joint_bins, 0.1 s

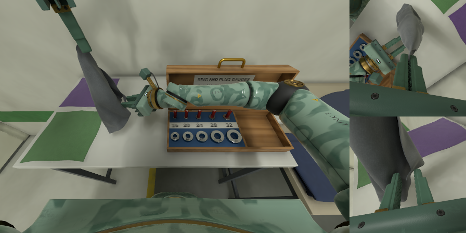R joints 84 15 -93 104 -149 28 35, 451 180 152, 25 89 -37, 96 -27 -2, 21. L joints 126 42 -84 98 -122 144 126, 440 210 355, 0 1 -100, 85 53 1, 2. Torso joints 313. Base. Head 0 54. Camera 149 0 479, 58 0 -81, 0 -100 0

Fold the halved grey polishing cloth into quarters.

128 128 128 128 128 128 128 50 128 128 128 128 128 128 128 0 128 128 128 128 128 128
